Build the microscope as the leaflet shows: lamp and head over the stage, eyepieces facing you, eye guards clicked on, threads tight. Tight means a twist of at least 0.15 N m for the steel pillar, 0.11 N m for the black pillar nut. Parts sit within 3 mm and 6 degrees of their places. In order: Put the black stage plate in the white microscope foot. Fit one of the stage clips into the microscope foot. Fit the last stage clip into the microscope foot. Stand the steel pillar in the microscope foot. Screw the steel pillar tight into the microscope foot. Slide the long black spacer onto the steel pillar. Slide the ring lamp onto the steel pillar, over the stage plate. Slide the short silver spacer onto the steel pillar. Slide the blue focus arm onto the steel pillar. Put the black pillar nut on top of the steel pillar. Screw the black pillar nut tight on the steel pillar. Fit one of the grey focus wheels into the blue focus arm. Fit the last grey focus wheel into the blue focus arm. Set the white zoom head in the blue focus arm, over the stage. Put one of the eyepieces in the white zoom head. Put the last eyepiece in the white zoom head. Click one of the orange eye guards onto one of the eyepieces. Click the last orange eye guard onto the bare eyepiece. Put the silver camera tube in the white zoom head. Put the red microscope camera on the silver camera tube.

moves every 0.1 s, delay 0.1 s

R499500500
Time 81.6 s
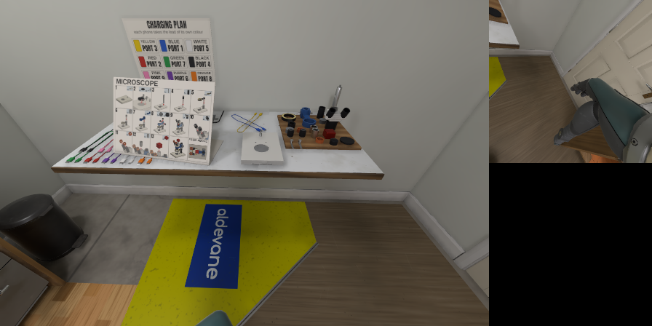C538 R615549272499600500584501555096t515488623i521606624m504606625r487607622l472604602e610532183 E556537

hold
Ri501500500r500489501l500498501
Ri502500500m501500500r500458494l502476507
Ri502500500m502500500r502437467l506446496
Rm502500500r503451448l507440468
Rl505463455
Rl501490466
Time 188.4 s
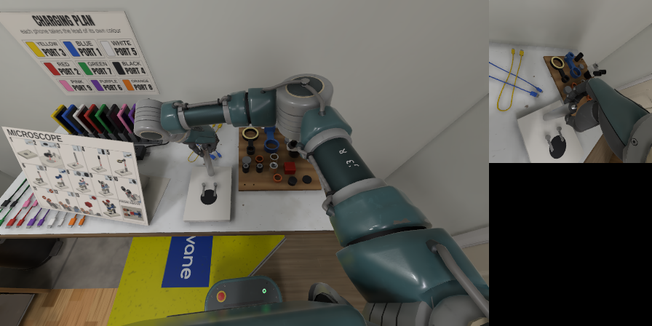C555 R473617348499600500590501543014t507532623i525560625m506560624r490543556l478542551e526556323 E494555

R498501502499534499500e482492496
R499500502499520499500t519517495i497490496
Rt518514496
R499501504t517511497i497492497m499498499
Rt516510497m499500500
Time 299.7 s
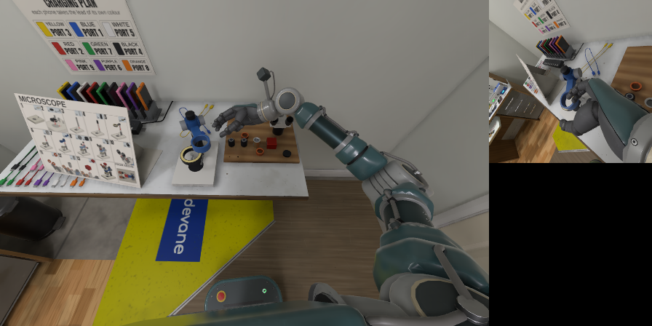C555 R487602355422538450461533586045t515516625i523577625m506577625r490540566l479539559e590593299 E494555

R499505499e500504500
R499511499e500510500
R499514499e500514500
R499510499e500510500
hold
hold
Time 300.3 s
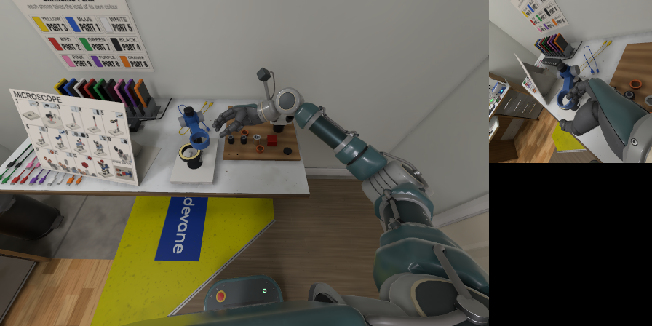C555 R487602355422538450461533586045t515516625i523577625m506577625r490540566l479539559e590593299 E494555

R504494503501500498500t500498500i500502500m500502500
R510488509502500494500t500493500i500508500m500508500
R522487520506501487500t500487500i500513500m500513500
R533492529509502481500t500484500i500516500m500516500
R540497536510503478500t500483500i500514500m500516500
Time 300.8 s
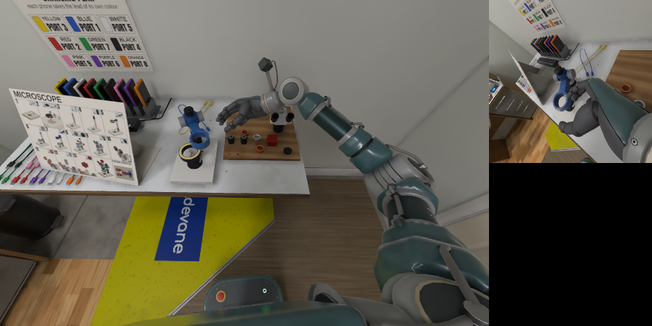C555 R495599361428551453466533588066t515507625i524588626m506587625r490540566l479539559e592585303 E494555

R542501538511503476500i500510500m500511500
R543505538512504475500
R543508538512504476500
R542511538512504476500
R541514538513505476500
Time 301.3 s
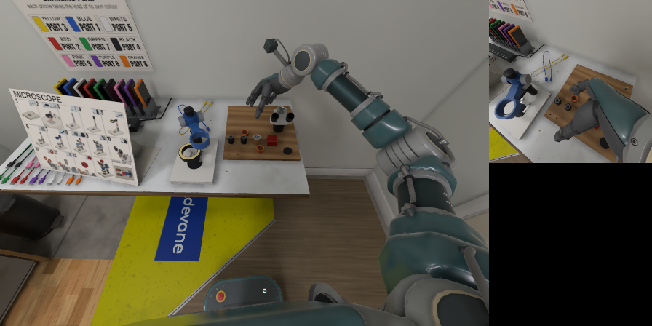C555 R519602383455585471485525596093t515493624i524601626m506601625r490540566l479539559e591573308 E494555

R540516537514505476500e496488506
R538519535514505477500e496491505
R533520530512504480500
R525520523510503484500
R515518515508502489500
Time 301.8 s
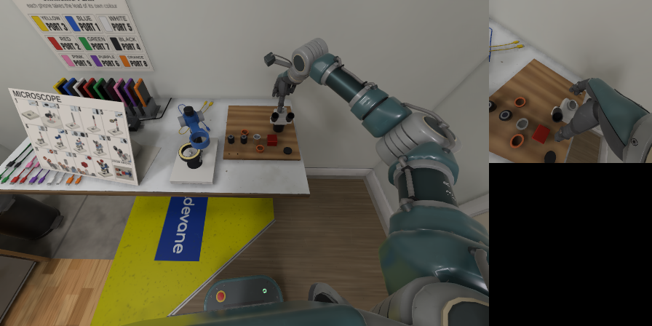C555 R542611403491599494500506600093t515493624i524601626m506601625r490540566l479539559e588569310 E494555

R507516507505501493500
R502509502
hold
R499501499
hold
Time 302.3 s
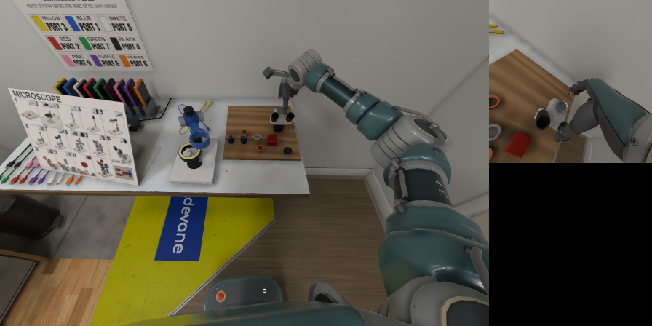C555 R546616406500600500501500600093t515493624i524601626m506601625r490540566l479539559e587571310 E494555

hold
hold
R499499498
hold
R499499498
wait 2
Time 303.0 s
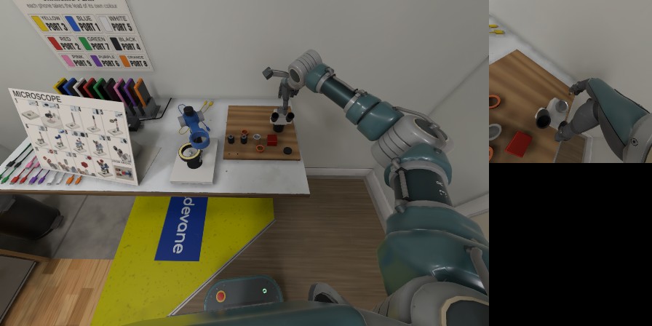C555 R545616406500600500501500600093t515493624i524601626m506601625r490540566l479539559e588571310 E494555

R499511499t500502500i500498500m500497500
R499522500t500504500i500496500m500495500
R499531500t500504500m500495500
R499534500t500504500i500497500m500495500
R499529499t500504500i500497500m500495500
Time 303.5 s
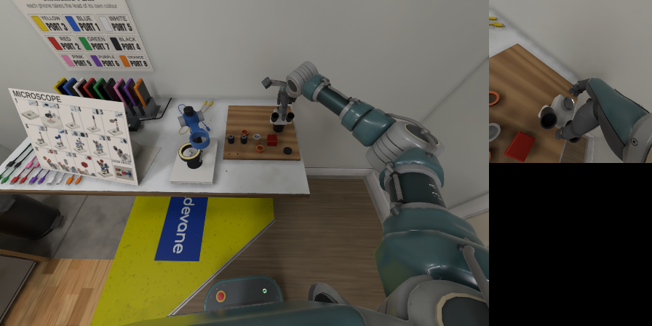C555 R545628406500600499501501600083t515498625i523596626m506595625r490540566l479539559e586576310 E494555

R499520499t500504500i500497500m500495500
R499510499t500503500i500497500m500495500
Rt500503500i500497500m500495500
R499500499t500503500i500497500m500495500
Rt500503500i500497500m500495500
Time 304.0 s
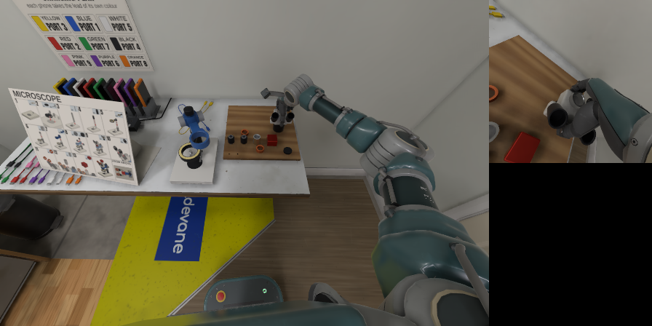C555 R545634406500600500501500600070t515504625i523590626m506587625r490540566l479539559e585579309 E494555

Rt500503500i500497500m500501500
Rt500503500i500497500m500501500
Rt500503500i500497500
Rt500504500i500497500
Rt500508500m500495500
Rt501526497i499488499m500486498r500501498l500500498
Rt503543491i499479498m499479495r500500497
Rt504546488i499477497m499477494l500500497
Rt504548487i499475497m499475494r500500497
Rt504548486r500500497l501501498
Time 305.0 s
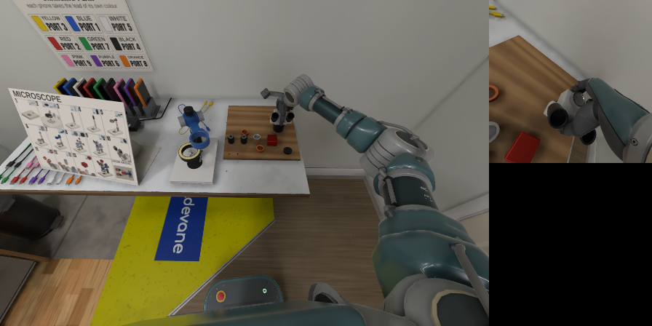C555 R545634406500600499501501600062t515509625i524586625m506586625r490540562l479539556e585579309 E494555

Rr500500497l501501498
Rr500500497l500501498
hold
Ri498474496r500501497l500500498
hold
Rl500501498
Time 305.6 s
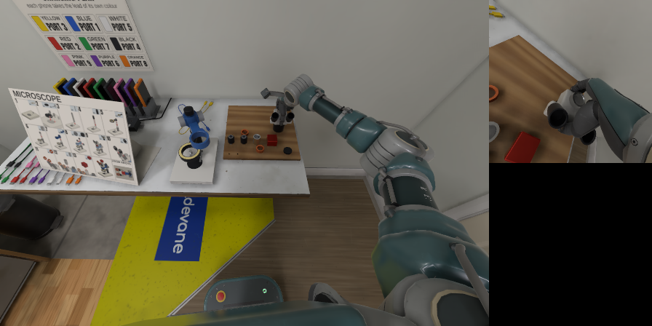C555 R545634406500600499501501600062t515509625i524586625m506586625r491541558l479541553e585579309 E494555

Rr499501499
hold
R499499499
R499497499m500475494r500502499
R499489499
R497480498e504489501
R488467493e505484502
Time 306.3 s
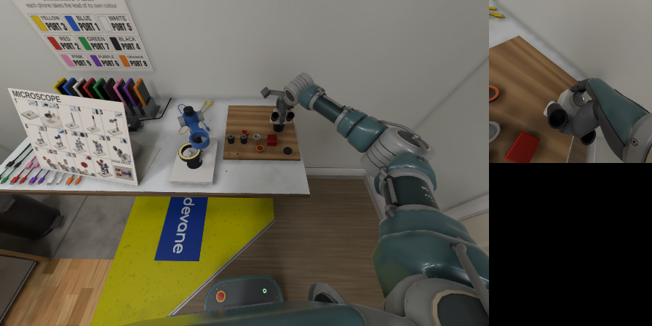C555 R545632406500600499501501600062t515509625i524586625m507586625r490543556l478542551e585578309 E494555

R478459486
R467457479
R460461474
R454466471500500500500
R452469471
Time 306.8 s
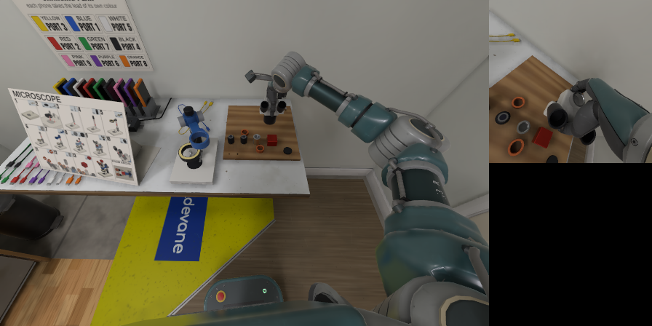C555 R527611395500600500502500600062t515509625i524586625m507586625r490543556l478542551e585571311 E494555

R451472470e483489511
R450474469e479489512
R449476468e474490513
R449478468500500500500e470492513
R449481468e468493512
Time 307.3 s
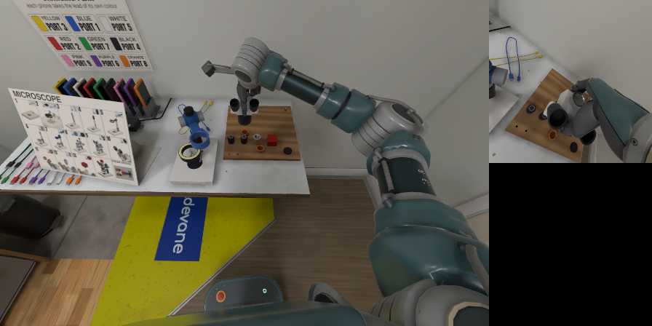C555 R504599380500600500502500600062t515509625i524586625m507586625r490543556l478542551e577567316 E494555

R449482468e463491512
R449485467e462492510
R450488468e460494508
R455492472e462494506
R463497477500500499500e469497503
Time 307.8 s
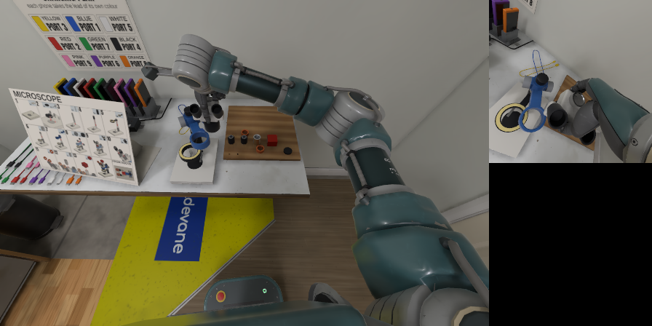C555 R477592364500600501502499600062t515509625i524586625m507586625r490543556l478542551e558564322 E494555

R476502484e479501501
R486505490e489502500
R495504496e496501500
Re500499500
R500498499
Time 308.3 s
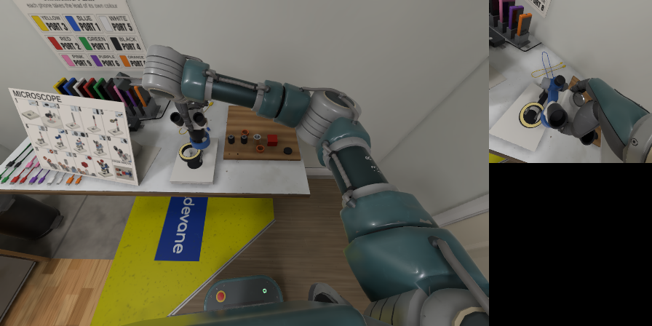C555 R467594358501600501502499600062t515509625i524586625m507586625r490543556l478542551e547564323 E494555

hold
R500499499
R501503499
R501506499499500500500
R501507499
R500505499
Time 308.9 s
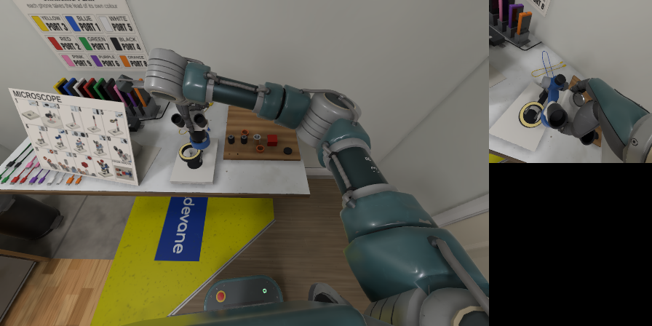C555 R468596358501600500502500600062t515509625i524586625m507586625r490543556l478542551e548565322 E494555

R500504499
R499504499
Rt505548486
hold
R500498499
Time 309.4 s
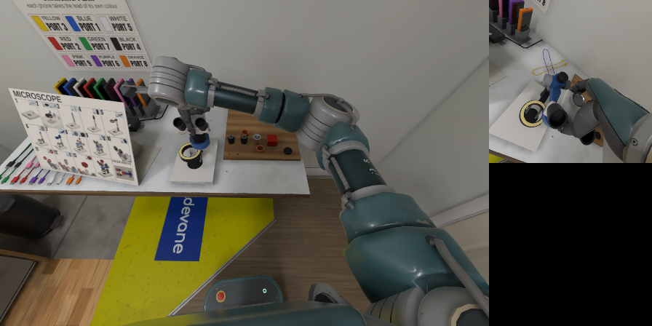C555 R468599359501600500502500600062t515509625i524586625m507586625r490543556l478542551e548567322 E494555

hold
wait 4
R501498499
hold
hold
hold
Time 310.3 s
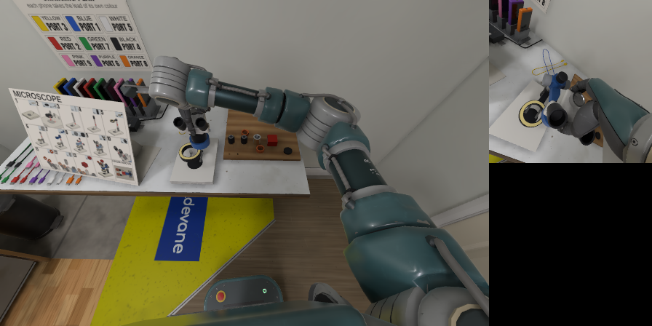C555 R468598359501600500502500600062t516509625i524586625m507586625r490543556l478542551e548567322 E494555

R499506498
R499514499
R500518499
R500516499
R500511499
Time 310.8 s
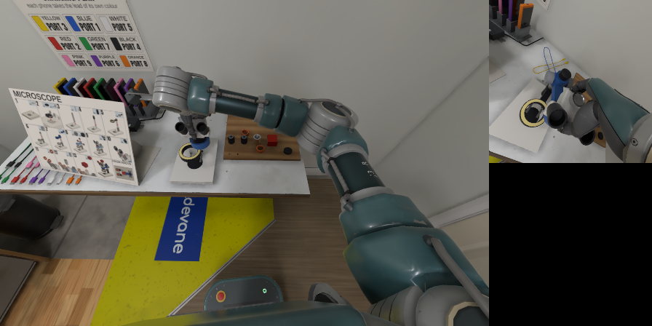C555 R468605359501600500502500600062t516509625i524586625m507586625r490543556l478542551e549571321 E494555

R500507499
hold
hold
hold
R495498497e496496501
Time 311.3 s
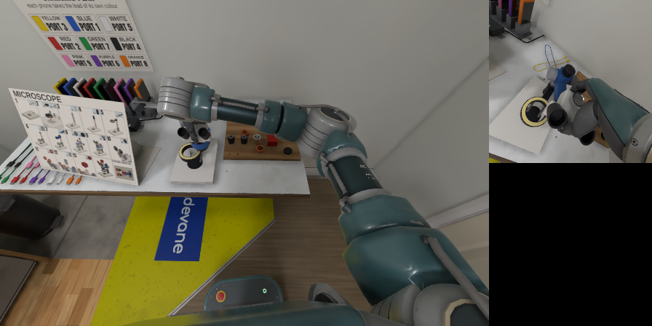C555 R468608359501600500502500600062t516509625i524586625m507586625r490543556l478542551e549572321 E494555

R491498496e493496501
R489498495e490497501
R490498496e491499500
R489498496e490499500
R489498496e490498500
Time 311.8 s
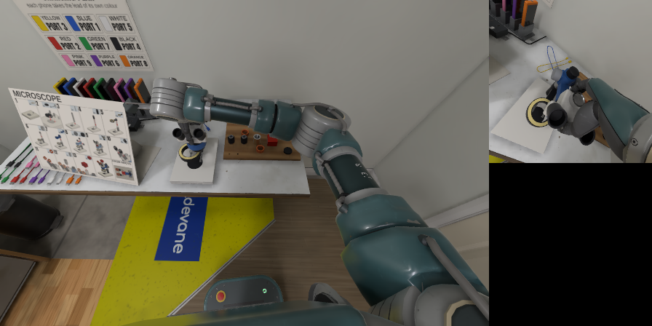C555 R464608357501600500502500600062t516509625i524586625m507586625r490543556l478542551e544572321 E494555

R489498497e490498500
R489498498e490498500
R490498498e490498500
R491498498t503548486i498475497e491497500
R494498498e495497500
